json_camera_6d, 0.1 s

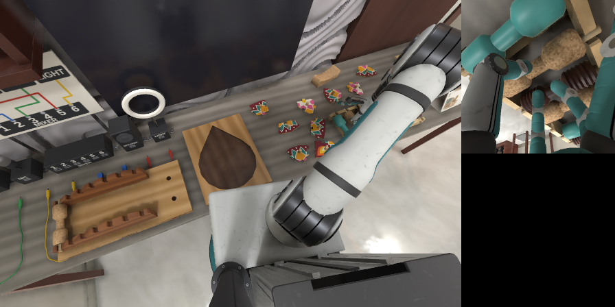R 586 -149 934, 8 41 91, 93 -36 8, 36, tips 0 -26 147, 112 -37 130, 15 21 147, -16 21 147, -111 -36 131. Base. Camera 844, 0 -43 -90
{"arm": {"position": [0.586, -0.149, 0.934], "rotation": [-0.357, -0.840, 0.409, 0.931, -0.357, 0.078], "gripper": 0.036, "thumb": [0.000, -0.026, 0.147], "index": [0.112, -0.037, 0.130], "middle": [0.015, 0.021, 0.147], "ring": [-0.016, 0.021, 0.147], "little": [-0.111, -0.036, 0.131]}, "base": [0.000, 0.000, 0.000]}

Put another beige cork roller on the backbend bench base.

{"arm": {"position": [0.585, -0.138, 0.954], "rotation": [-0.348, -0.842, 0.411, 0.934, -0.349, 0.076], "gripper": 0.036, "thumb": [0.000, -0.026, 0.147], "index": [0.114, -0.037, 0.129], "middle": [0.015, 0.021, 0.147], "ring": [-0.016, 0.022, 0.147], "little": [-0.114, -0.037, 0.128]}, "base": [0.000, 0.000, 0.000]}
